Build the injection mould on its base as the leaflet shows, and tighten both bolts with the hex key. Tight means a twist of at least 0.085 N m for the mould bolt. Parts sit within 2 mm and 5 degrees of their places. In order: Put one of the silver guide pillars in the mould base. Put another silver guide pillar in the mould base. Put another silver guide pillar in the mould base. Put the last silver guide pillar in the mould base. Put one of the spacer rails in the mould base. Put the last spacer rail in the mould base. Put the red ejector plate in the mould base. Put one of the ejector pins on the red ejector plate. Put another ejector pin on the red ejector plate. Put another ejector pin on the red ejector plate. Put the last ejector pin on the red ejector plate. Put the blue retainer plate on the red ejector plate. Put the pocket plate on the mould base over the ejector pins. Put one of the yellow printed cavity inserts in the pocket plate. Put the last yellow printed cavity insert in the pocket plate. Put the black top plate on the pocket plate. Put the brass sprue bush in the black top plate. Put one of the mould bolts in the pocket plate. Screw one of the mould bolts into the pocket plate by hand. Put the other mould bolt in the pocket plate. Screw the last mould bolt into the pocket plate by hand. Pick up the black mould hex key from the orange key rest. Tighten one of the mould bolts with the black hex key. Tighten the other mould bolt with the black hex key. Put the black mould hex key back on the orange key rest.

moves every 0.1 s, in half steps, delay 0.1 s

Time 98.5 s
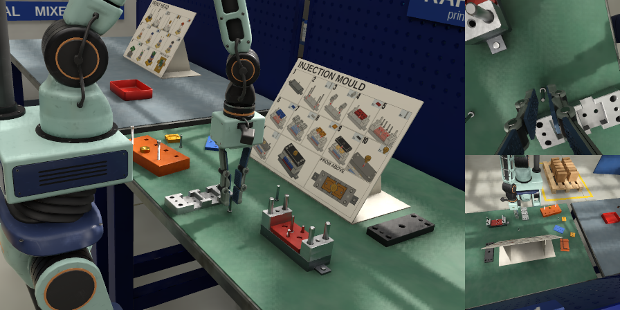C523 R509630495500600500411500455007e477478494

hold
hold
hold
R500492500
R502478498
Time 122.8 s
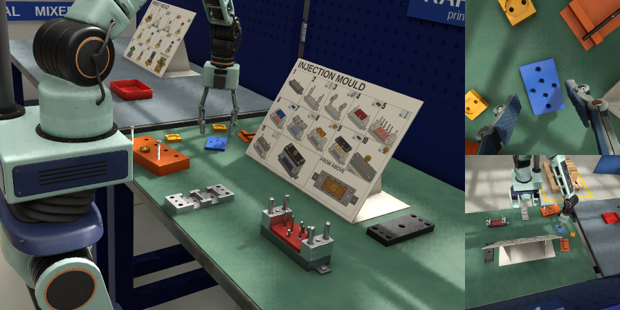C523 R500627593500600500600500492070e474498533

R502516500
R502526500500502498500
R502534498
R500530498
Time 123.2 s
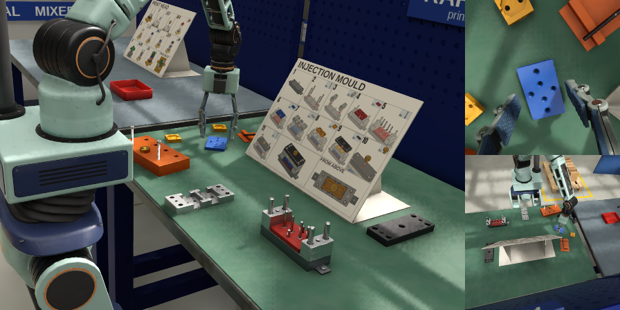C523 R500632593500600500600500491070e475500536

R500520500
R500510500
hold
hold
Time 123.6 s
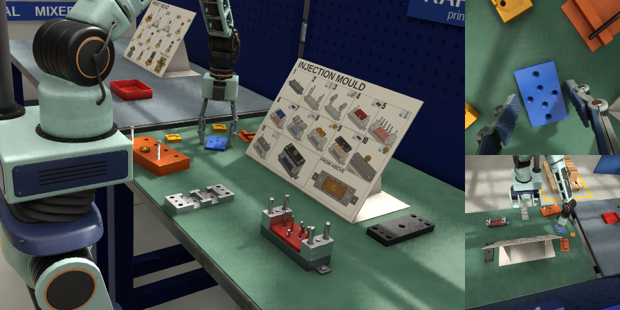C523 R500635593500600500600500491070e476502537

R500498500500500500460
R500500500500500500460
R500500500500500500460
R500500500500500500460
R500500500500500500490
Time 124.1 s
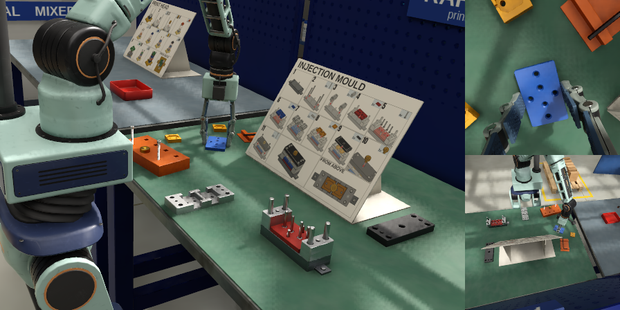C523 R500635593500600500600500491055e476502537

R500500500500500500490
R500500500500500500490
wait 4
R502490500
R503478496
R507460477500496500500
R512444456500492500500
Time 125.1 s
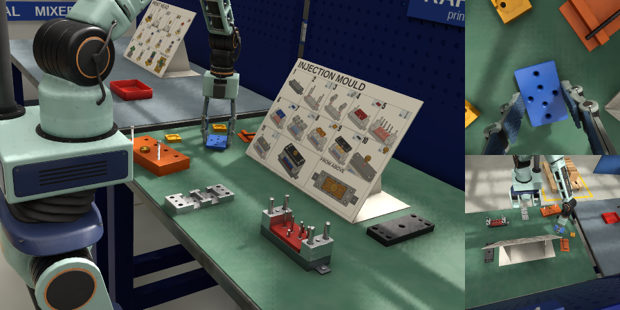C523 R501632592500600500600500491055e475498534

R521434431500488502500
R529432411500486502500
R533432401500484502500
R531434401498484500500
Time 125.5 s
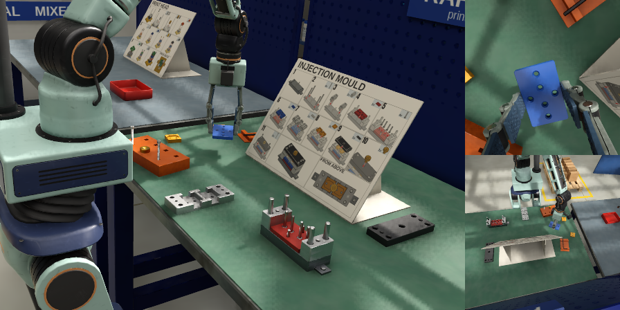C523 R506618576500600501600500501055e475485517

R533438399498484500500
R533444397498484500500
R534460391498484500500
R536478388498484500500
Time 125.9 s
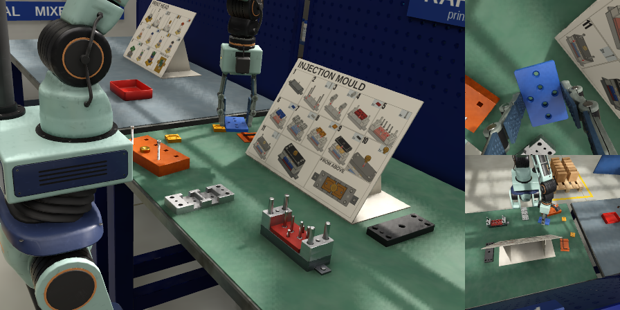C523 R513605553500600501599499513055e470476500

R539492384498484500500
R539498384498484500500
R539500382498484500500
R539498380498484500500
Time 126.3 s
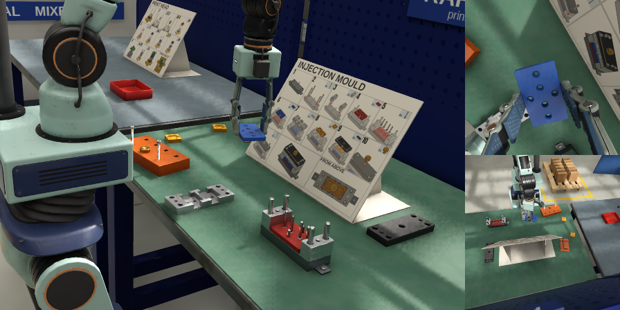C523 R521603527500600501597500525055e468473488

R539498380498484500500
R537500382500484500500
R537500382500484500500
R539500382498484500500
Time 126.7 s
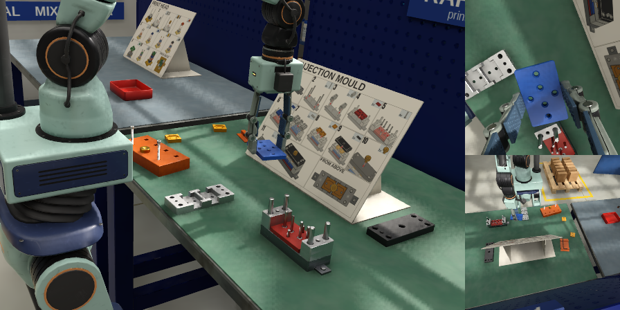C523 R529603501499600501593500537055e469473478

R539500382498484500500
R537502384498484498500
R534510393500484498500
R530522407500486500500
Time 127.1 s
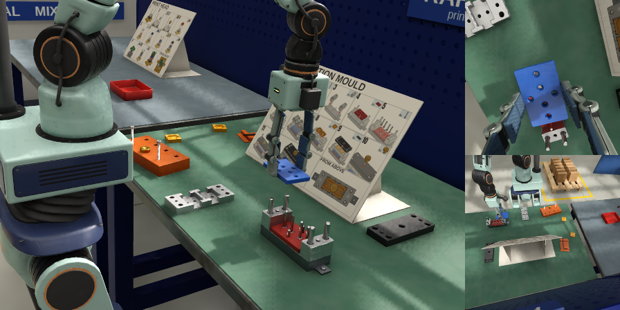C523 R537603475499600501588500548055e473475469

R522544437498492500500
R512560466498496498500
R505552489
R500532498
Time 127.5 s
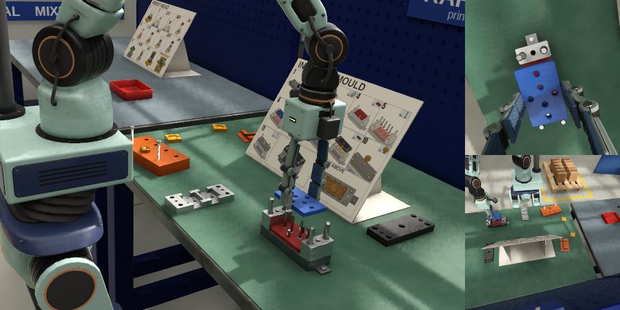C523 R541614462499600501585501553055e481481463

R498514502
hold
hold
hold
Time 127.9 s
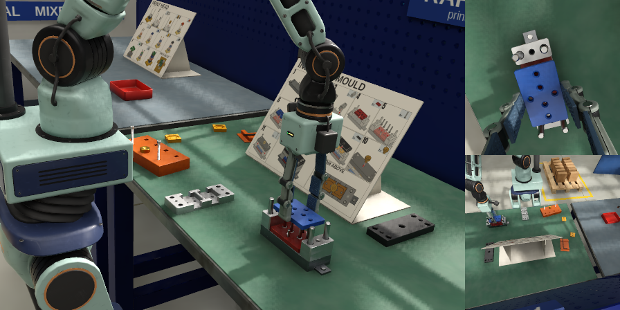C523 R540617463499600500585500553055e482481464

R500500500
R500504500
R500506500
R500508500
R500510500
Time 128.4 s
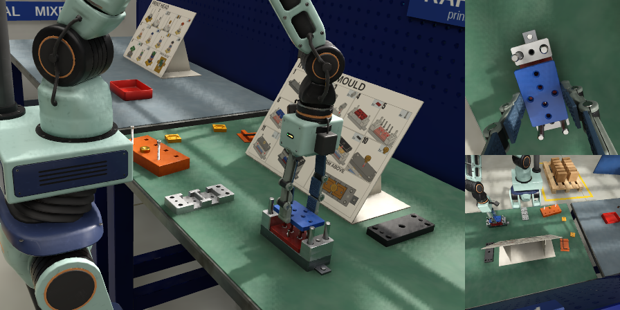C523 R540618463499600500585500553055e483482463

R500512500
R500510500
R500510500
R500510500
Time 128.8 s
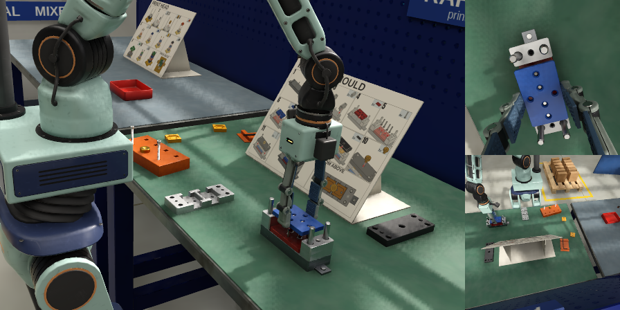C523 R541621463499600500585500553055e485483463

R500510500
R500510500
R500510500
R500510500
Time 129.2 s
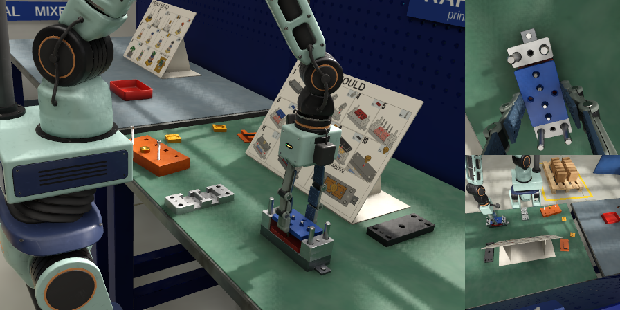C523 R541623463499600500585500553055e486484463

R500512500
R500512500
R500512500
R500510500
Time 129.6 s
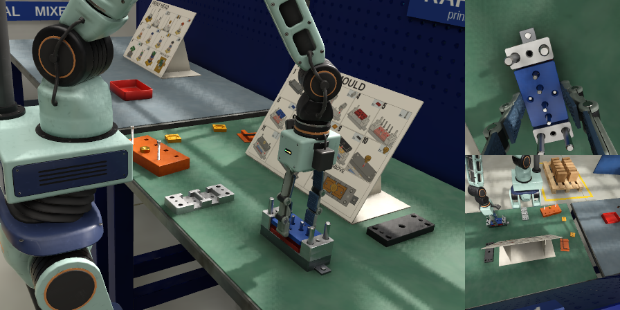C523 R541626463499600500585500553055e488486463

R500510500
R500508500
R500506500
hold
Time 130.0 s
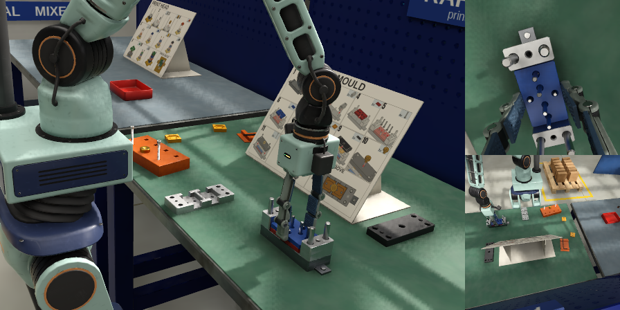C523 R541627463500600500585500553055e489487462

hold
R500502500500500500510
hold
hold
hold
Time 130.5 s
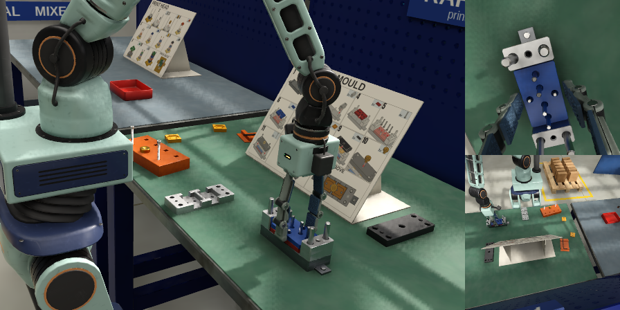C523 R541628463500600500585500553065e489487462

hold
hold
R500490500
R496476503500502500500
R485456512498514502500
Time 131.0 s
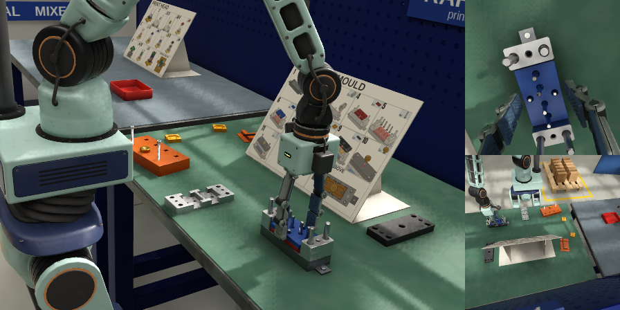C523 R540625463500600500585500552065e487485463

R471438524498528502507
R451428543496548503500
R431428558495566505500
R419444571493574507500
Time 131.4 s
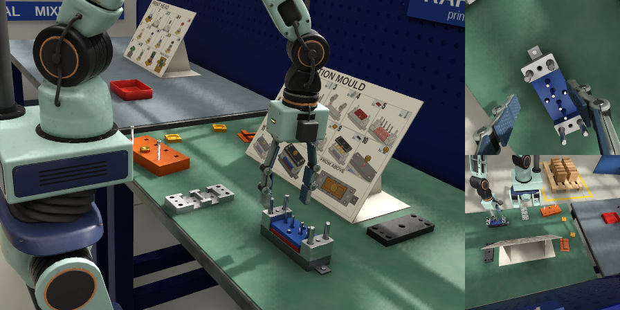C523 R530610472498600498598503521072e473475472

R411464576493578507500
R406488579491580505500
R404510579490580503500
R409536577490578503500
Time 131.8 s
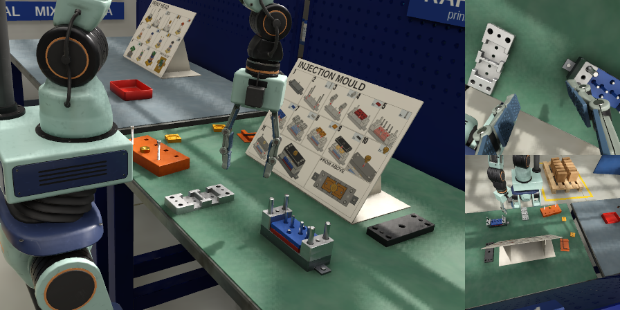C523 R510607489493600494592504462072e460469482

R418556569490576503500
R431566558492566503500
R446566546494554501500
R465552527496534501500
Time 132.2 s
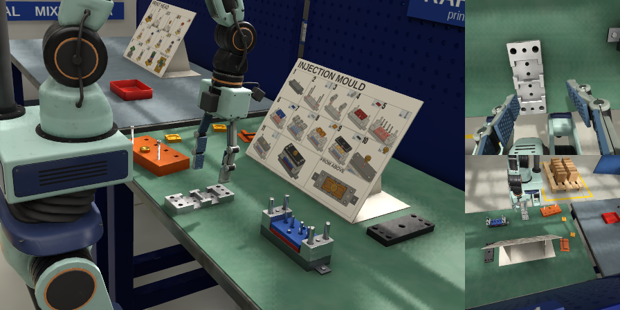C523 R495620502489599492562501422072e466473492

R483532512498516502500
R495514505
hold
hold
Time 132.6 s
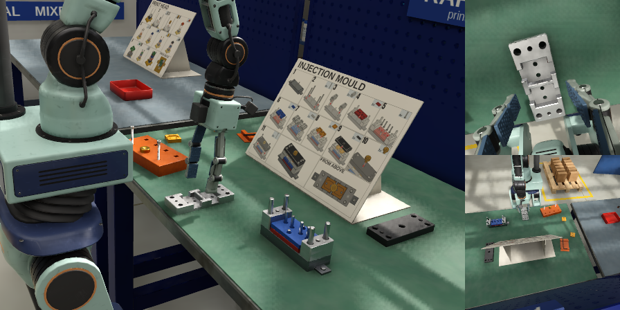C523 R493625504487599492557500418072e470475495

hold
R502508502
R502520502500502498500
R503534504
R500540502
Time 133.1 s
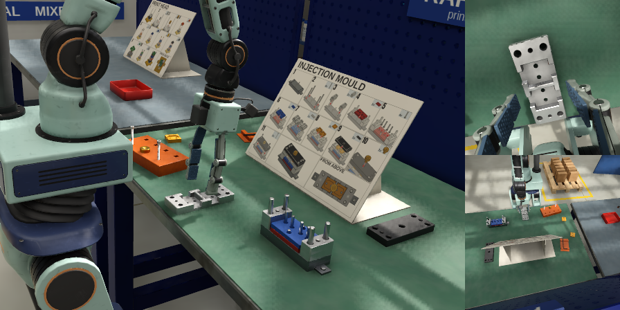C523 R493628504488599492556500417072e474477497

R500534502
R500524500
R500512500
hold
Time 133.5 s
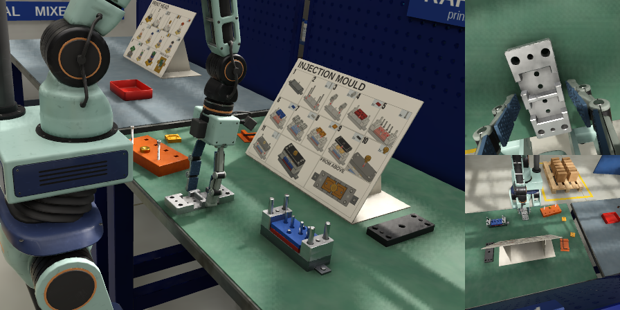C523 R493634505488599492556500417072e479481500

hold
R500500500500500500460
R500500500500500500460
R500500500500500500460
R500500500500500500460
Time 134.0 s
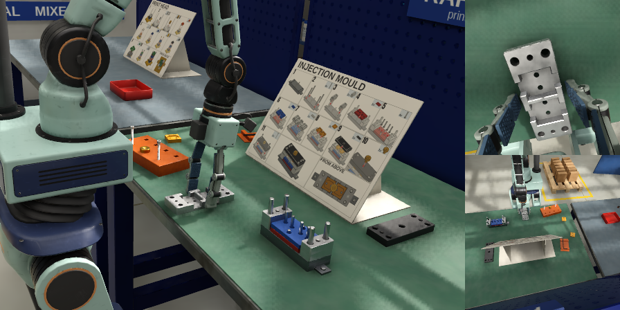C523 R493634505488599492556500417060e479481500

R500500500500500500490
R500500500500500500490
R500500500500500500490
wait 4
R500490498
R501478496500504500500
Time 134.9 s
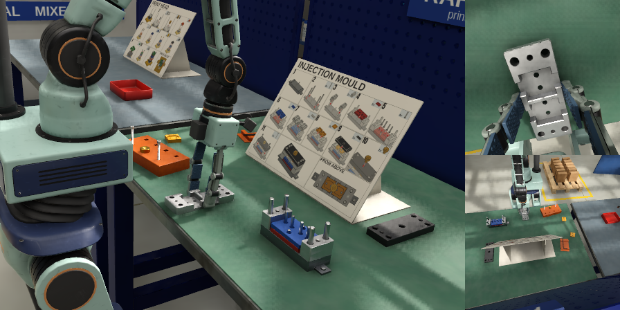C523 R493634505488599492556500417058e478480500

R510456487500516500500
R519436475500528498500
R531420458501546496500
R539416444501562496500
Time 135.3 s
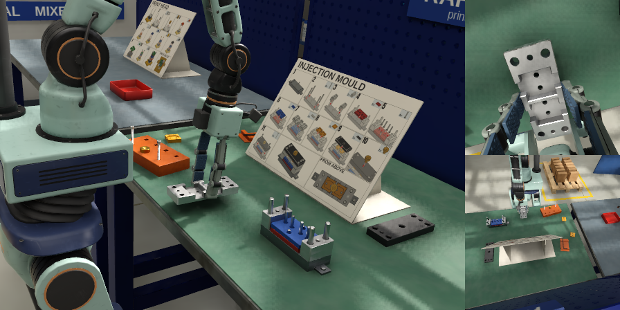C523 R496623501488599494542500409058e467473491

R546424433499570496500
R553438426499574496500
R560462417500576498500
R565482409500578500500
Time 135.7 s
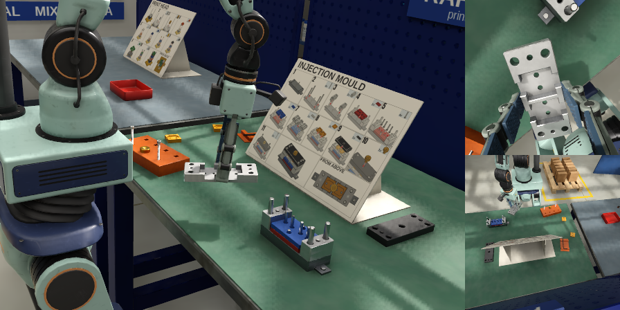C523 R506608485490599502489500401058e460469483

R568496404500580502500
R568500402500580502500
R563502409500572502500
R554504422500562502500
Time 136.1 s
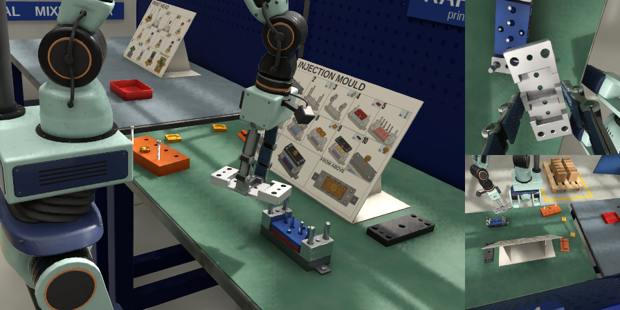C523 R521607464491599509434501425058e472474478

R537504447500544502500
R520504471500524500500
R507502489
R501500496
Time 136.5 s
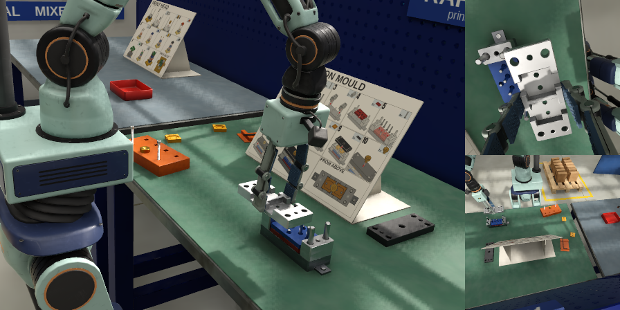C523 R528608454492599512415500447058e478477475

R500498500500500500500
hold
R500498502
R507500505
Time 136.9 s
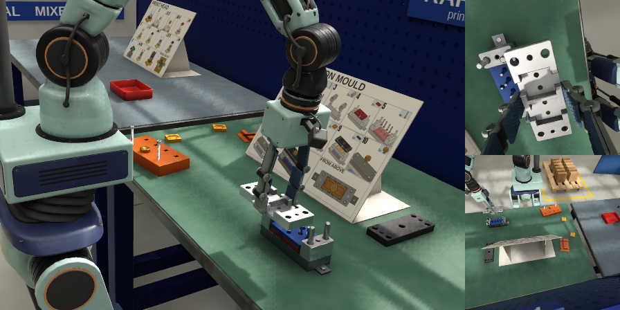C523 R528608454492599512415500447058e478477475

R518500512e506504497
R531502522
R542504527
R544506530
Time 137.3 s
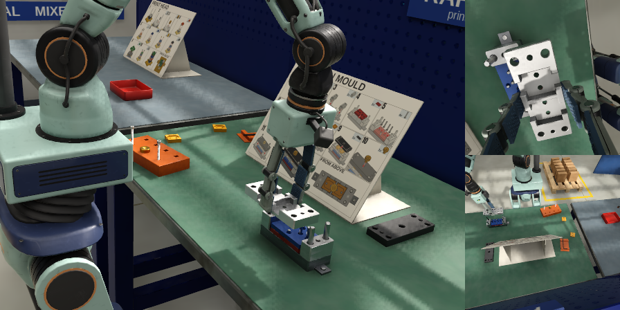C523 R533609457492599512415500447058e482480476

R542508529
R529508520
R515508510
R506504503
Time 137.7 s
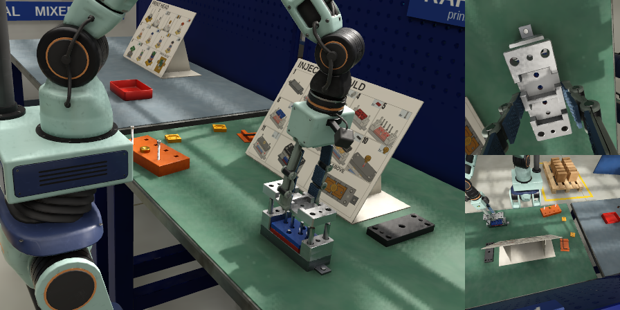C523 R541611462492599512415500447058e486483478

hold
hold
hold
hold
R500502500
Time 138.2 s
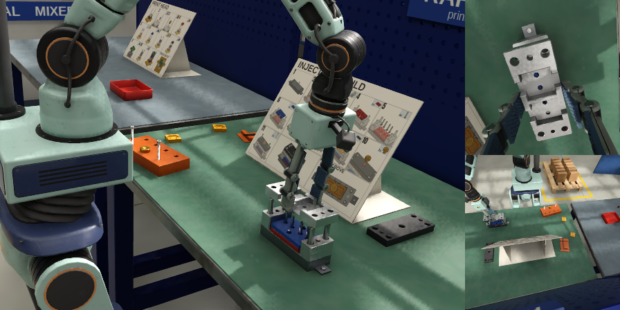C523 R541611462492599512415500447058e486483478

R500506500
R500508498
R498510498
R498510500
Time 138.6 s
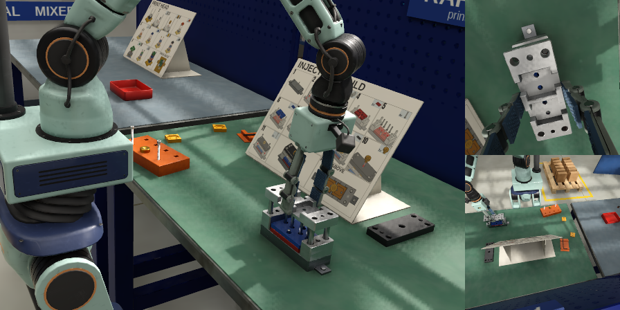C523 R541613462492599512415500447058e487484478

R500510500
R500508500
R500508500
R500510500
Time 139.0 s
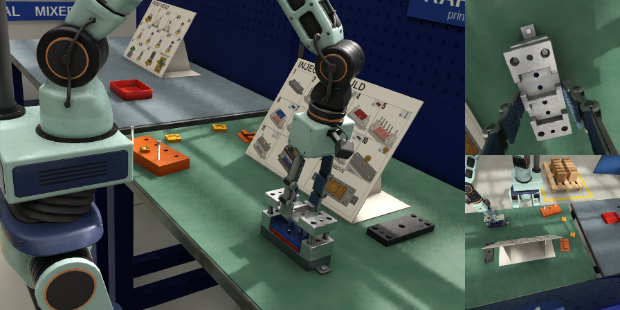C523 R541616462492599512415500447058e489485478

R500510500
R500510500
R500510500
R500510500
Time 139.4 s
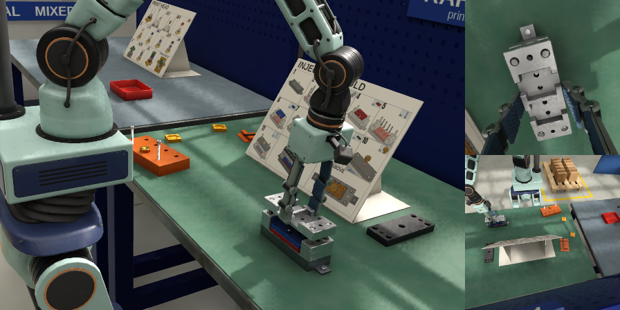C523 R541618462492599512415500447058e490486477

R500508500
R498508500
R498510500
R500510500
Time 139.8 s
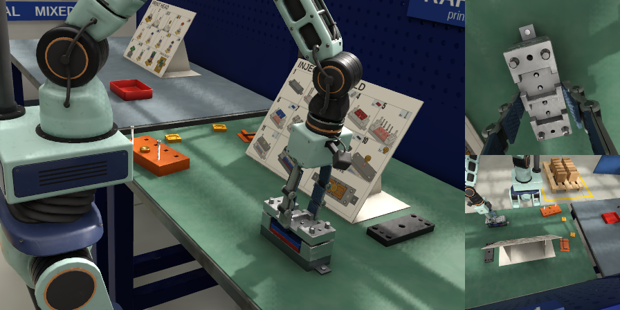C523 R541621462492599512415500447058e491487477

R500506500
hold
hold
R500502500500500500510
hold
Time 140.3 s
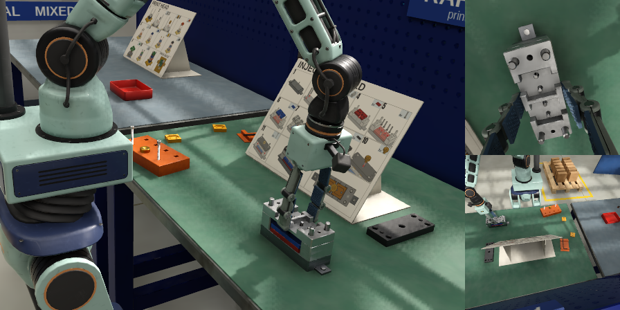C523 R541621462492599512415500447058e492487477

R500500500
hold
hold
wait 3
R500490500
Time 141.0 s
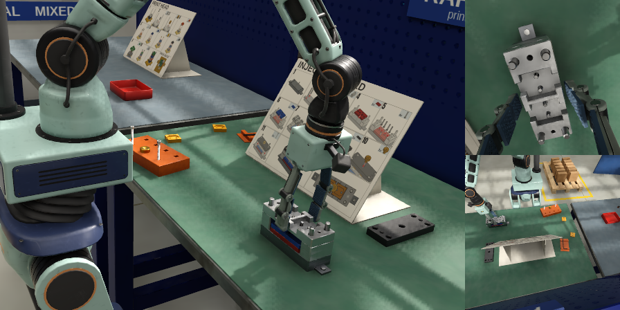C523 R541621462492599512415500447068e492487477

R500478500
R498464502
R494454513500498498483
R469456557501484494500
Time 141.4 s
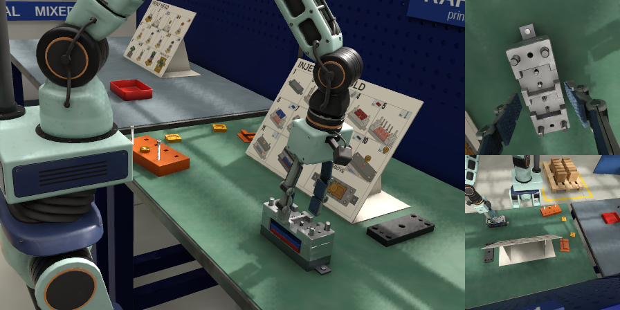C523 R541615463493599512415500447068e487483478

R441464603500470488500
R433468618500464486500
R434470614500466486500
R440476609502468488500
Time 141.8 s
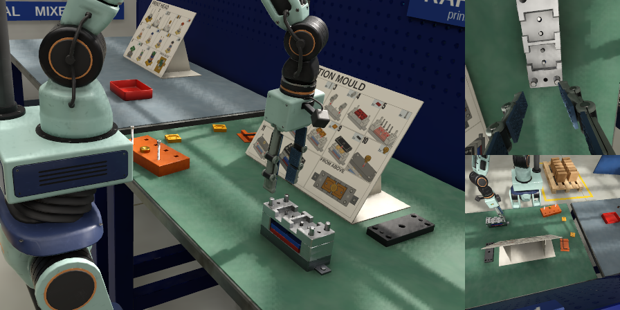C523 R529607484500599511429508430051e468472484

R440478611503468490500
R438484609500468488500
R436490611498468488500
R436496611498468488500
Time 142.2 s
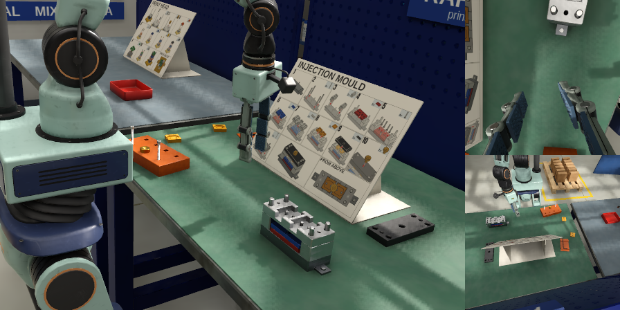C523 R516603508507599512450514415051e453468487

R436498613498468488500
R436500613498470488500
R438500613498470488500
R436502613498468488500
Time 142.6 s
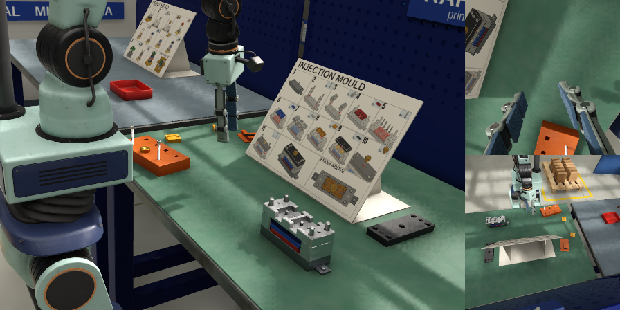C523 R502603533514598511472515405051e447467491

R436504613496468488500
R438512609496470488500
R440524609494470489500
R440536607494468489500
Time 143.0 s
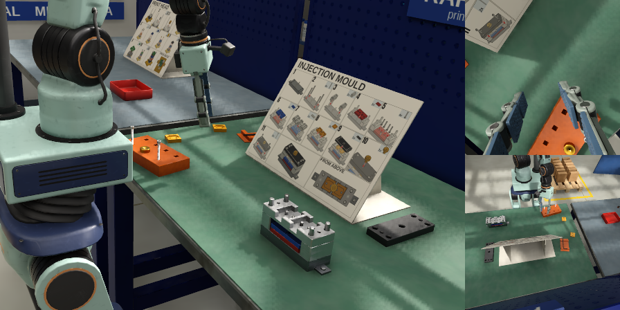C523 R488605558521597512497512401051e446470504

R441544605494468487500
R441548603494468487500
R441548603492468487500
R450548591494474489500
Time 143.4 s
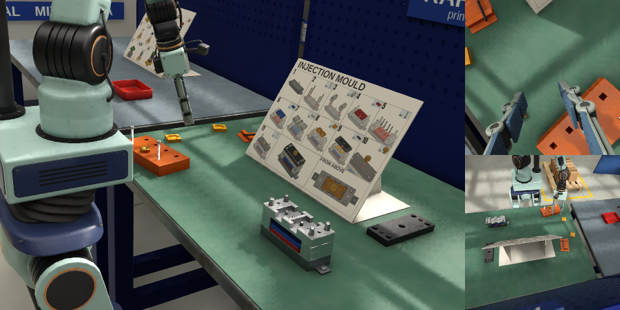C523 R475615581528595511522505403051e441479525

R459546574497478490500
R476536546499486494500
R490524519500494498500
R501512504
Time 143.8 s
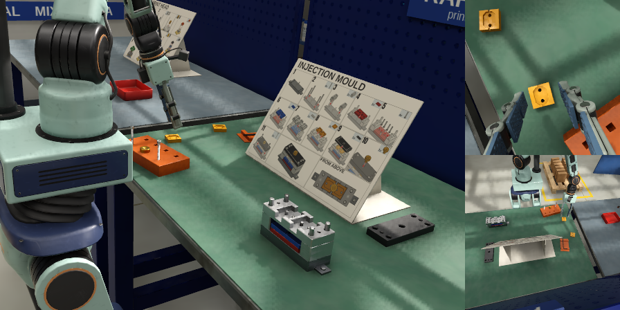C523 R468623595532594512535500406051e436487537

hold
hold
hold
hold
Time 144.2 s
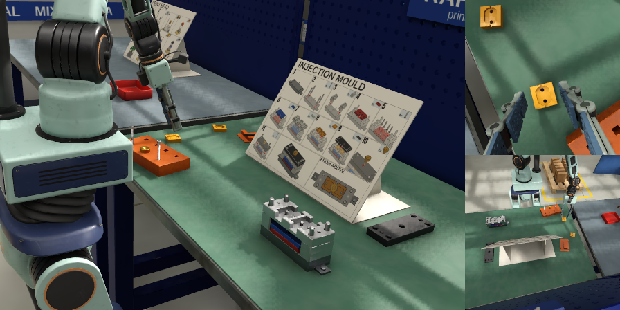C523 R468624595532594512536500407051e436487537

R500506500
R500516502
R499528504
R499536504
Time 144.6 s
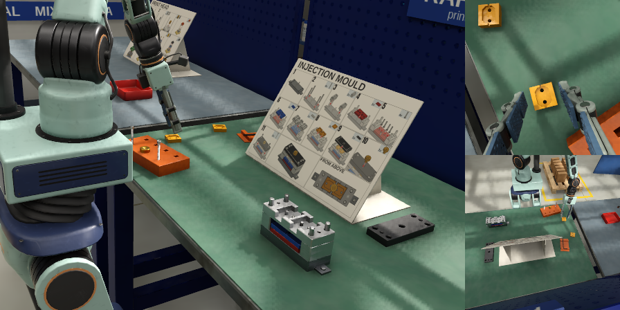C523 R468628596532594512536500407051e435489539

R500532502500498500500
R502520500
R500508500
hold
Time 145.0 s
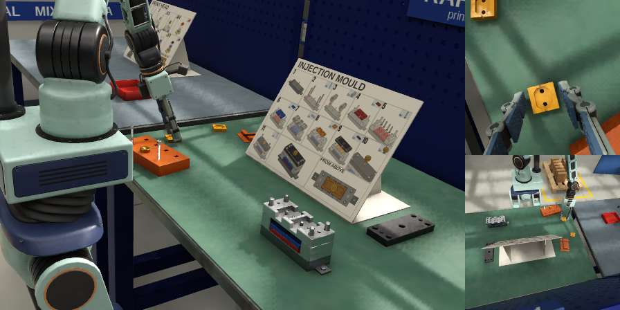C523 R468633596532594512536500407051e434492542

hold
R500500500500500500460
R500500500500500500460
R500500500500500500460
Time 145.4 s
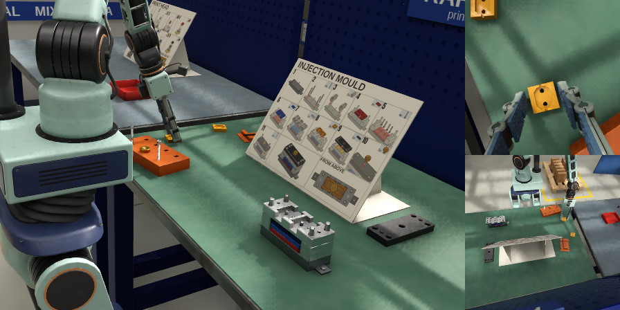C523 R468633596532594512536500407039e434492542

R500500500500500500461
hold
hold
R500492498
R503480494500502500500
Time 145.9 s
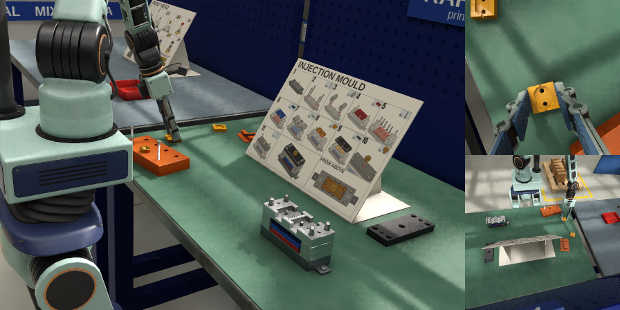C523 R468633596532594512536500407038e434492542

R513462478500508502500e520470467
R524448456500516502500e528456450
R539440432501524504500e528450436
R549440413499530504500e527448428
